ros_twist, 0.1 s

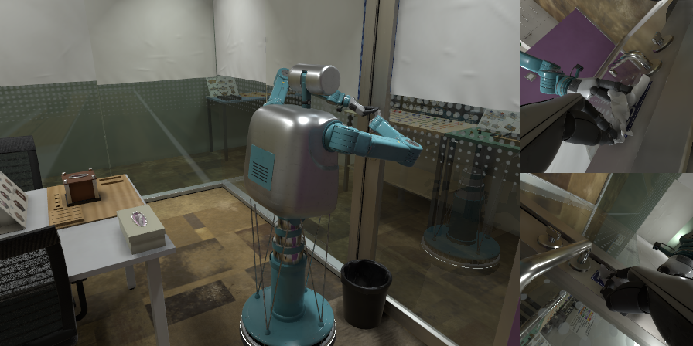R 655 73 1091, 98 6 -18, -7 100 0, 0, tips 33 78 94, 30 110 121, 6 40 64. L 638 136 1170, 94 -34 0, 31 85 42, 0, tips 11 -45 125, 21 -46 124, 4 -52 128. Base. Camera -866 -1213 1517, 48 81 -34, 86 -52 -2

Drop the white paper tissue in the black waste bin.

right_twist: {linear: {x: 0.000, y: -0.001, z: -0.063}, angular: {x: 0.00, y: 0.00, z: 0.00}}
right_gripper: {position: 0.000}
right_thumb: {thumb_x: 0.000, thumb_y: 0.000, thumb_z: 0.000}
right_index: {index_x: 0.000, index_y: 0.000, index_z: 0.000}
right_middle: {middle_x: 0.000, middle_y: 0.000, middle_z: 0.000}
left_twist: {linear: {x: -0.001, y: 0.002, z: -0.068}, angular: {x: 0.00, y: 0.00, z: 0.00}}
left_gripper: {position: 0.000}
left_thumb: {thumb_x: 0.000, thumb_y: 0.000, thumb_z: 0.000}
left_index: {index_x: 0.000, index_y: 0.000, index_z: 0.000}
left_middle: {middle_x: 0.000, middle_y: 0.000, middle_z: 0.000}
cmd_vel: {linear: {x: 0.000, y: 0.000}, angular: {z: 0.00}}
